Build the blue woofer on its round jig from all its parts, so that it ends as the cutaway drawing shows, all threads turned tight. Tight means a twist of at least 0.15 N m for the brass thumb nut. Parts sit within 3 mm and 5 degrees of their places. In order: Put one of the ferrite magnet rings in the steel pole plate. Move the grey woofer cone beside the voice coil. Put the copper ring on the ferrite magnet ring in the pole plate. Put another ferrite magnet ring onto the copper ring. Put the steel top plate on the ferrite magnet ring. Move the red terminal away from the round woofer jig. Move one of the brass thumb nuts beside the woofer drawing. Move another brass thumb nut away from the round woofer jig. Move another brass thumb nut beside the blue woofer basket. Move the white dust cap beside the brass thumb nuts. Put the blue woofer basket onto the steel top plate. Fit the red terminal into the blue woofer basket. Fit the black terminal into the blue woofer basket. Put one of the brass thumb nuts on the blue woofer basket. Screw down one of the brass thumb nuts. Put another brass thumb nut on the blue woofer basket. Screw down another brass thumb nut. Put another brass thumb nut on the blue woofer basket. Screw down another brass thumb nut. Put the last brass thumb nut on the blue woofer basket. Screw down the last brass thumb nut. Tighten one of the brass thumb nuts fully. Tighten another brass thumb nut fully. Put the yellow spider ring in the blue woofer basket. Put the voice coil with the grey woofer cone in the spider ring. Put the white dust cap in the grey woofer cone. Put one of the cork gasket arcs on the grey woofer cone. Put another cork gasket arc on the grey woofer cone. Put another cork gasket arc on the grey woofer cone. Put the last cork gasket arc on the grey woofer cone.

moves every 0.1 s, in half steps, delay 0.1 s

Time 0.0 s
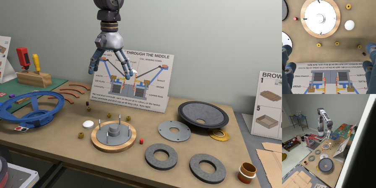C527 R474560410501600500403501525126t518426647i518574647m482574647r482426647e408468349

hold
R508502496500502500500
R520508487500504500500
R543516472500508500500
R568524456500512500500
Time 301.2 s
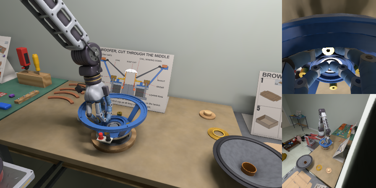C527 R468602395519598495529500596018t518482646i518516646m482507646r482493646e410470355

R501502506500454500500t500496500i500504500m500503500r500497500
R500502503500472500500i500504500m500502500
R499500502500488500500i500502500m500504500r500496500
Rt500500501m500506501r500494501
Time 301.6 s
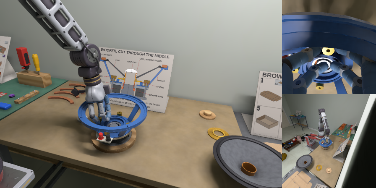C527 R468602395520598500503500600025t518478645i518520646m482509646r482490645e409470354

Rt500501501
Rt501499501i500501501m500499501r500500501
Rt501502500i500497501m500496500r500503500
Rt501504500m500495500r500504500
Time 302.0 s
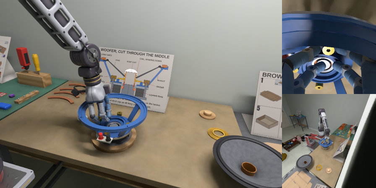C527 R468602396519598500503500600025t518478646i518520646m482513647r482487646e409470354

Rt500505500i500496500m500495500r500504500
Rt500504500i500495500m500495500r500504500
Rt500499500i500498500m500495500r500504500
Ri500500499r500504500
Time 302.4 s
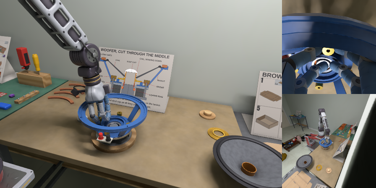C527 R468602396520598500503500600018t518482647i518516647m482507647r482491646e409470354

Rt500502500i500498499m500499499r500501500
Rt500515494i500479491m500481489r500518490
Rt500527487i500463479m500466476r500533477
Rt500534479i500455467m500458464r500541465
Rt500533480m500459465r500541466
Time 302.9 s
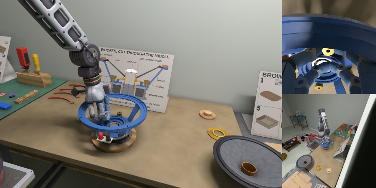C527 R467602396520598500503500600014t519484646i518514646m482504645r482495645e409470354

R503500500i500458469m500460466r500540467
Rt499527483i500459470r500539468
Rt499526484r500538469
Rt499524485i500461471r500536471
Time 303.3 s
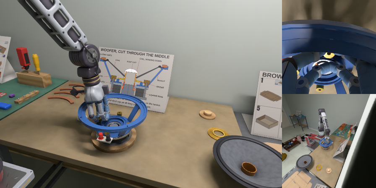C527 R466603396518598499503500600002t520491642i518509644m482503645r482498642e409470354

hold
Rr500537471
hold
hold
R511496498500514497500
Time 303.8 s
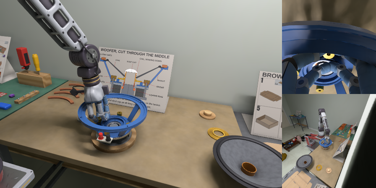C527 R466603396518598500504500600003t520491642i518510644m482504646r482498642e409470354

R511496496498530496500m500457463
R511496496498536496500
R512498494500538497500
R513498492500538497500
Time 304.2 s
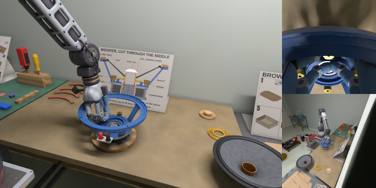C527 R466603395518598495523500597001t520492642i518509644m482505647r482498642e409470355

R513496492500536497500
R513494492500524497500t498521487i500463472m500457463
R512494491
hold
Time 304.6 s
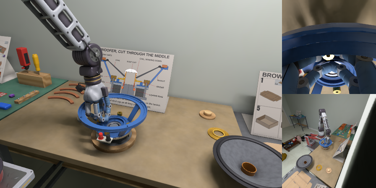C527 R466603395515599493541501591000t521495642i518506643m482505646r482499642e411471356

hold
R514494491t498516490i500470481m500464474r500529481
R518494489t499506497i500489495m500486493r500511495
R520494490499500492500t500499500i500499500m500499499r500501500
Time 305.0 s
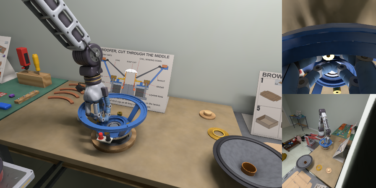C527 R466603395515599493541501591000t521495642i518507643m482506648r482499642e411471356

R519494492498492493500i500500499m500498499r500499500
R518496493499474494500t499499500i500498499m500497498
R517498498501458496500i500496498m500497498r500499500
R516498499501450496500t497498499i500497498m500499498r500497500
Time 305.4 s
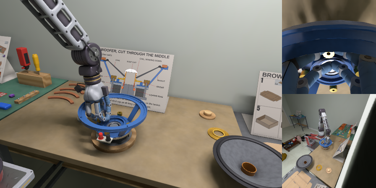C527 R466602395517598495529500596006t524493643i518514645m482509648r482498642e410471356

R516500502500454497500t496492501i500501499m500505499r500490502
R514500501500470497500t496488502i500503500m500509499r500487503
Rt495489502i500503500m500510500r500488503
Ri500503500m500507500r500492502
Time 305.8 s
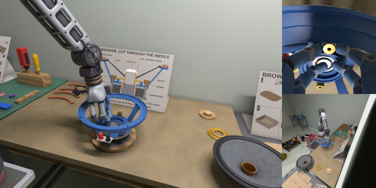C527 R469602395519598499504500600022t520481645i518519646m482515647r482487645e410470354

Rt499499501i500503500r500495501
Rt500503501i500501501r500497501
Rt501504501i500499501
R499500502
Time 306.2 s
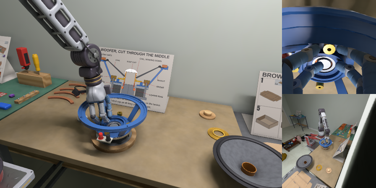C527 R469602395520598499503500600027t518478646i518521646m482520647r482481646e410470354

Rr500499500
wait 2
Rt500504500i500496500m500496500r500504500
Rt500506500i500495500m500494500r500505500
Ri500495500
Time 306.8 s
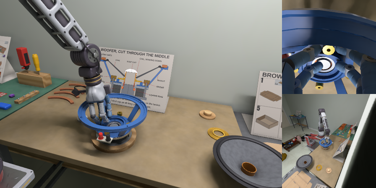C527 R468602396520598499503500600022t519481647i518519647m482519647r482481646e410470354

Rt500501500i500499500m500494500r500505500
Rm500494499r500505500
Rm500494499r500505500
Rm500494500r500505500
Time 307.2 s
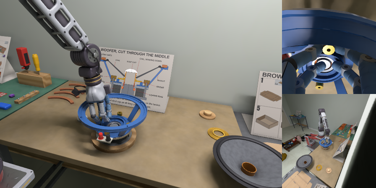C527 R468602395520598499503500600019t519483647i518517647m482512647r482487647e410470354

Rr500505500
Rm500495500r500505500
Rt500503499i500498499m500499499r500501499
Rt500515494i500479491m500482490r500518490
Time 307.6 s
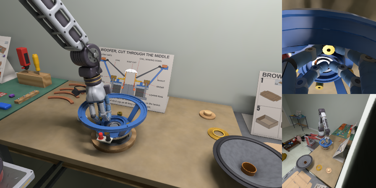C527 R468602395520598499503500600019t519483647i518517647m482506647r482492647e410470354

Rt500528486i500463479m500466476r500534477
Rt500535478i500454467m500458464r500542465
Rm500459465r500541466
R499500502m500459466
R498500499500508500500i500454468r500541467
R498500499500522500500t500533480
R498500496500534500500
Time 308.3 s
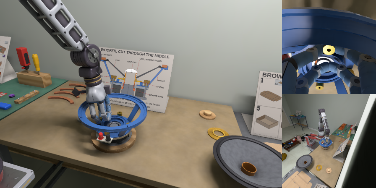C527 R468603395520598499505500600013t519486646i518515646m482504645r482495645e410470354

R497500498500540500500
R497498498500540500500
R497498498500540500500
R497500498500532500500
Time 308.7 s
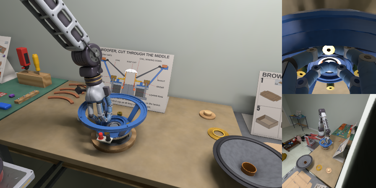C527 R468603394519598494530500595012t517486646i518514646m482504645r482495645e410471355

hold
R499498502502506501500
hold
hold
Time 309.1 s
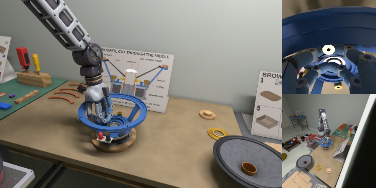C527 R468603394518598492543500591012t517486646i518514646m482504645r482495645e411471356

hold
Rt501518492i499474488m500476486r500524487
R498498503500500500500t500499500i500499500m500499500r500501500
R498498503500496500500i500500501m500501500r500499500
R499498504500488500500i500500499
R499500504500472500500t500501499i500500499m500500499
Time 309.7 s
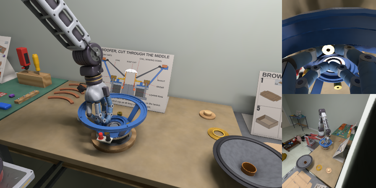C527 R468602394518598492542500591017t517483647i518516647m482506646r482493646e411471356

R501500506500456500500t500501499i500501499r500500499
R501500506500450500500t501497499i500505500m500504500r500496500
R501500506500454500500t501495500i500506500m500509501r500490501
R500500503500472500500t501495500i500504500m500512501r500490501
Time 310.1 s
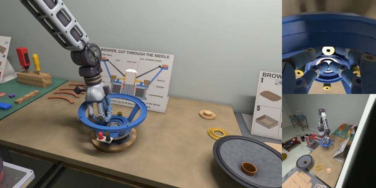C527 R468603395519598497516500599020t517482646i518518646m482507645r482491645e410470355

R500500500500488500500t501498501r500492501
Rt501501500i500499500
Rt500503500i500498500m500503500
hold
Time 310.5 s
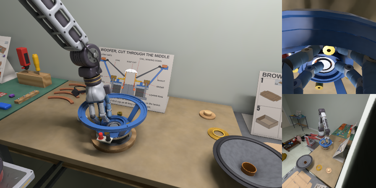C527 R468603395520598499502500600028t518478647i518522646m482519646r482481646e410470354

Rt500501500r500499500
hold
R503500500
hold
R500500500
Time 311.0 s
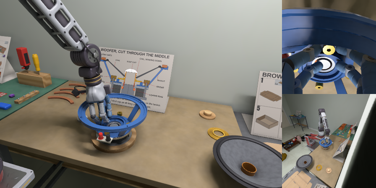C527 R469603395520598499503500600024t518480646i518520646m482520646r482480647e410470354

hold
hold
Rt500503500i500498500m500497500r500503500
Rt500504500i500496500m500496500r500505500
Rt500505500m500496500
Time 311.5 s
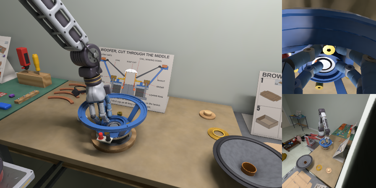C527 R468603395520598499503500600021t518482646i518519646m482519646r482482647e410470354

Rt500505500i500496500m500496500r500505500
Rt500499500i500501500m500496500r500505500
Rm500496500r500505500
Rm500495500r500505500
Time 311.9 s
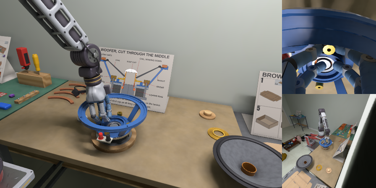C527 R468602395520598499503500600019t518483647i518518647m482514646r482488647e410470354

Rm500495500r500505500
Rm500495500r500505500
Rm500495500r500505500
Rm500495500
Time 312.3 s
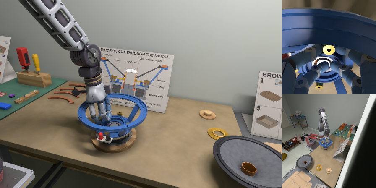C527 R468603395520598499503500600020t518482647i518519646m482509647r482493647e410470354

Rt500507498i500490497m500491496r500510496
Rt500521491i500472487m500473484r500528483
Rt500502499i500497499m500495498r500506498
Rt500514494i500480491m500477488r500523487
R500500500t500526485i500464478m500462473r500538472
Rt500533480i500456469m500455462r500545461
R500500500500508500500i500457470m500456463
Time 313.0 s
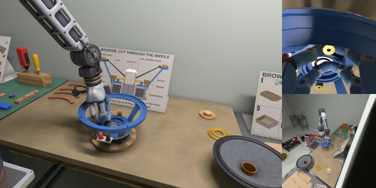C527 R468603395520598499503500600014t518485646i518515645m482505646r482496647e410470354

R500500497500524500500
R500498497500534500500r500544462
R500498497500538500500
R500500497500540500500
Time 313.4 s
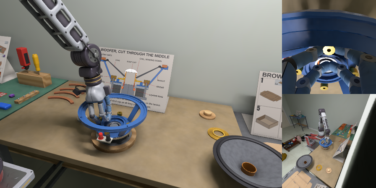C527 R468603395519598497516500599013t518486645i518515645m482505646r482496646e410470355

R498498496500540500500
R497498498502532501500
hold
R497498500500506500500
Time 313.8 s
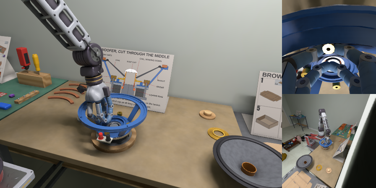C527 R469603394518598492541500591012t517486645i518514645m482505646r482496646e411471356

hold
Ri499459472
hold
Rt501517492i500477489m500475485r500526484
R495498504t500499500i500499500m500499500r500501500
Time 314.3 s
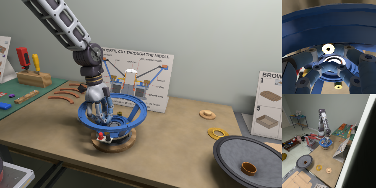C527 R469603393518598491543500590012t517486645i518514645m482505646r482496646e411471356

R495498504502498501500i500500501m500501500r500499500
R496498502502492501500i500500499
R498500503500478500500t500501499i500500499m500500499r500500499
R501500506500462500500i500500499
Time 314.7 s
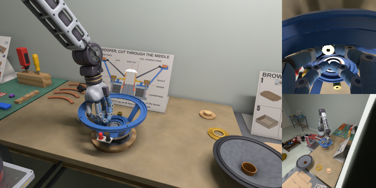C527 R468602394518598493540500592018t517483646i518516646m482507647r482493647e411471356

R501500506500452500500t501497500i500504500m500504500r500496500
R501500506500450500500t501494500i500507501m500508500r500492500
R499500504500462500500t502494500i500507501m500511500r500490500
R500500503500480500500t501497500i500504501m500509500r500490500
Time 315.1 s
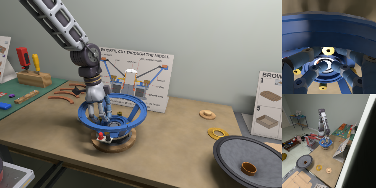C527 R468603395520598498508500600027t517478646i518521646m482512646r482488647e410470355

Rt501501501i500500501
hold
Rt500503500
Rt500501500i500499500m500499500r500502500
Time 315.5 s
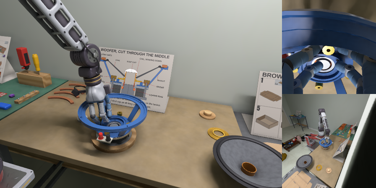C527 R468603396520598499503500600028t519478647i518522647m482519646r482480647e410470354

Rt500504500i500495500m500496500r500506500
Rt500505500i500494500
Rt500505500m500496500r500506500
Rt500505500i500494500m500496500r500506500
Rt500500499i500494500m500496501r500506500
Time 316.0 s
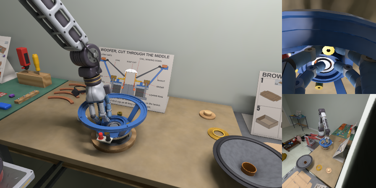C527 R468603396520598499503500600019t519483647i518517647m482516646r482486647e410470354

Rt500499499i500499499m500495500r500506499
Ri500500499m500495500r500506500
Rm500494500r500505500
Rm500495500
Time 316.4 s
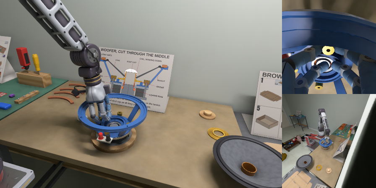C527 R468603396520598499503500600019t519482646i518517647m482510647r482493647e410470354

Ri500498499m500499499r500502499
Rt500512496i500481493m500483491r500518490
Rt500524488i500465480m500467477r500534476
Rt500533480i500454467m500456464r500543462
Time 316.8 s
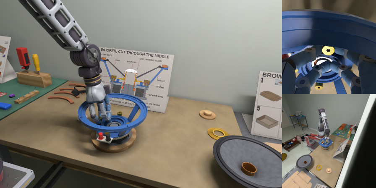C527 R468603396520598499503500600015t519484646i518515646m482507646r482496646e410470354

Rt500532481m500457465r500542463
Ri500456468r500542464
Rm500458466
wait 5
R500498497502516501500
R498498496500532500500
R499498494500538500500
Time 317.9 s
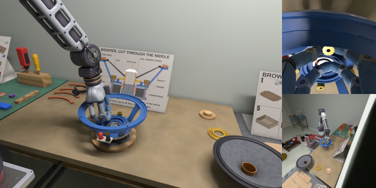C527 R468603395520598499510499599013t519485645i518514646m482506645r482497645e410470354

R499498494499538502500
R499498494499540502500
R498498496500538500500
R500498497500524500500
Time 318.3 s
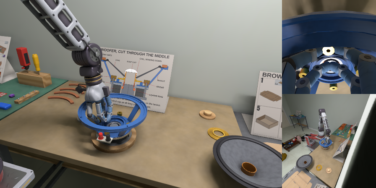C527 R468603394518598493537500593013t518485645i518514646m482506645r482497645e411471356

hold
hold
Rt501524487i500464478m500466476r500534475
R500498500500500500500t500509497i500486495m500487494r500513494
R500496500500496500500t500499500i500500501m500500501r500501500
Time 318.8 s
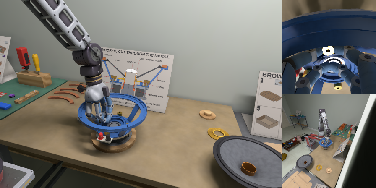C527 R468603394518598492543500590014t518484645i518514646m482506645r482497645e411471356

R502496501500488500500i500501500m500501500r500500499
R500498503500472500500t500500499r500500499
R501500506500456500500t500500499i500500499m500500499r500500499
R501500506500450500500t500498499i500502499m500502499r500498499
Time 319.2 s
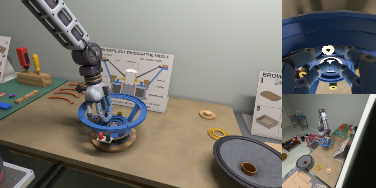C527 R468602394519598494529500596018t518482646i518517647m482509646r482495646e410471356

R501502506500454500500t500496500i500503499m500503499r500497499
R500502503500472500500i500503499m500502500
Rt500499500i500502500m500503500r500497500
R500500500502498501500t500500501i500500501m500506501r500494501
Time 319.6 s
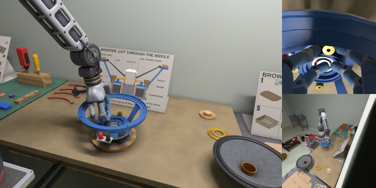C527 R468602396520598499503500600025t518479645i518519645m482511645r482492645e410470354

Rt501500501i500500501m500508501r500490501
R500500500500500500500t501501501r500490501
Rr500493501
Rm500502500
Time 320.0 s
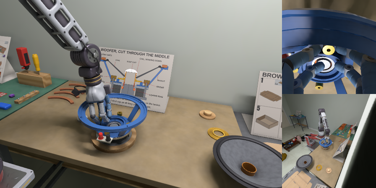C527 R468602396520598500503500600024t519479646i518520646m482518646r482482646e410470354

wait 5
Rt500503500i500497500m500497500r500503500
Rt500504500i500496500m500496500r500505500
Rt500504500i500496500m500496500r500505500
Rt500502500i500495500m500496500r500505500
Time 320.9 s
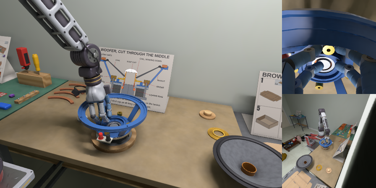C527 R468602396520598500503500600020t519482646i518518646m482518646r482483647e410470354

Rt500499500i500501500m500496500r500505500
Ri500501500m500496500r500505500
Rm500496500r500505500
Rm500496500r500505500
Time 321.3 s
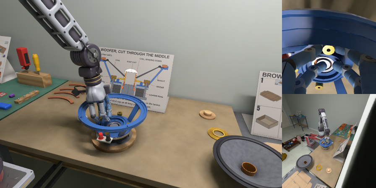C527 R468602396520598500503500600020t519482647i518518647m482513646r482488647e410470354

Rm500495500r500505500
Rm500495500r500505500
Rm500495500
Rt500507498i500490497m500492497r500509496
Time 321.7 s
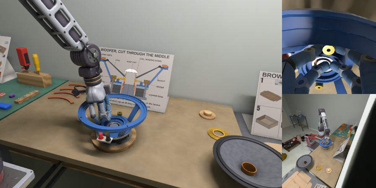C527 R468602396520598500503500600020t519481647i518518647m482508647r482494647e410470354

Rt500520491i500471486m500474484r500527483
Rt500501500i500498500m500497499r500503499
Rt500513494i500480491m500479489r500521488
R498500499500508500500t500526487i500464479m500464475r500536474
R500500497500524500500t500533480i500455467m500455463r500545462
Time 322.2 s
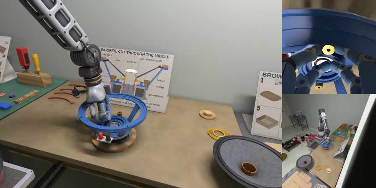C527 R468602396520598500503500600016t519484646i518516647m482506646r482495647e410470354

R498500496500534500500i500456468r500544462
R496500495500538500500
R496500495500540500500
R498500496500540500500i500456469
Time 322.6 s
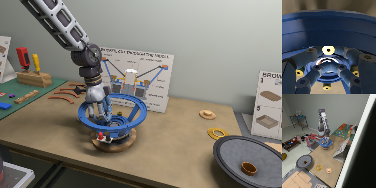C527 R468603395519598496523500597013t518485645i518514646m482505646r482496646e410470355

R500498497500532500500t501529484i500460474m500459469r500541468
Rt501532481i500456470m500456464r500544463
hold
hold
